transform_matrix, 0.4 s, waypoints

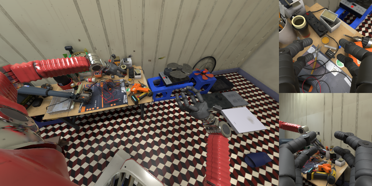R 610 20 600, 14 89 42, 98 -18 5, 35, tips 19 -25 146, 18 26 146, -18 26 146, -18 -26 147. L 653 473 506, 71 -5 -71, -7 -100 0, 52, tips 19 34 146, 18 -34 147, -18 -34 146, -18 34 147. Camera 250 42 956, 53 35 -77, 55 -84 0
right matrix: -0.118 0.983 0.140 0.610 -0.411 -0.177 0.894 0.020 0.904 0.048 0.425 0.600; gripper: 0.035; thumb: 0.019 -0.025 0.146; index: 0.018 0.026 0.146; middle: -0.018 0.026 0.146; ring: -0.018 -0.026 0.147
left matrix: 0.705 -0.070 0.706 0.653 -0.050 -0.998 -0.049 0.473 0.707 -0.001 -0.707 0.506; gripper: 0.052; thumb: 0.019 0.034 0.146; index: 0.018 -0.034 0.147; middle: -0.018 -0.034 0.146; ring: -0.018 0.034 0.147

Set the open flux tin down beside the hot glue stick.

done
